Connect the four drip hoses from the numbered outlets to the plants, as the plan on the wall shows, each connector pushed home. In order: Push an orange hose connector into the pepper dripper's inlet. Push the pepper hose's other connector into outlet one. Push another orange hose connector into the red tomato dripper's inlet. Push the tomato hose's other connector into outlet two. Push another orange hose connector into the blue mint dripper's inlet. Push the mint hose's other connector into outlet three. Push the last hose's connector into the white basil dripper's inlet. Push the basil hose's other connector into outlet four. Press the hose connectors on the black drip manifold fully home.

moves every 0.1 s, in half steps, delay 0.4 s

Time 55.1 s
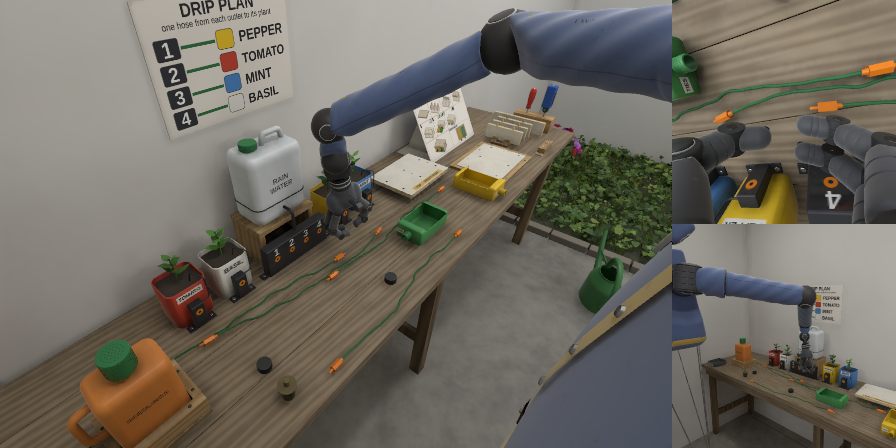C538 R511681478517598509412519456026t500475658i515523659m485523659e590544455

R525496519498536514500e555508505
R525498519498536514500
R525496521499536515500
R527500519501538511500
R527502519501538504500
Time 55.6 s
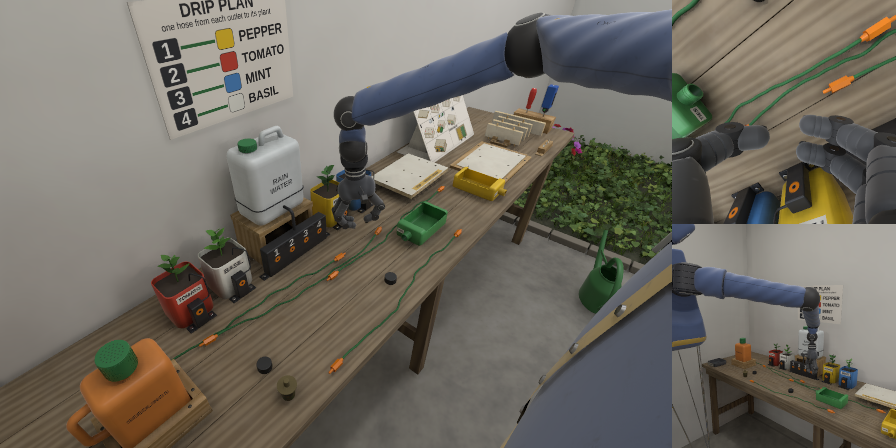C538 R518681484507600502401507488028t500474658i515524660m485524660e605546457

R525508521499536502500
R526514523500536500500
R530524524500536500500
R532536525500534500500
R528544524502526501500e497528495
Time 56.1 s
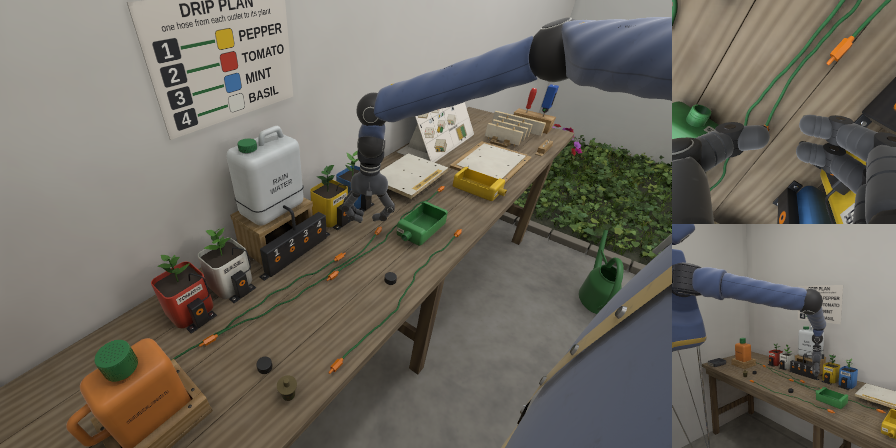C538 R525682490500600500402500522028t500474658i515524660m485524660e617549457

R524546518502516501500
R512526508
R504506501500502500500
R499496496
hold
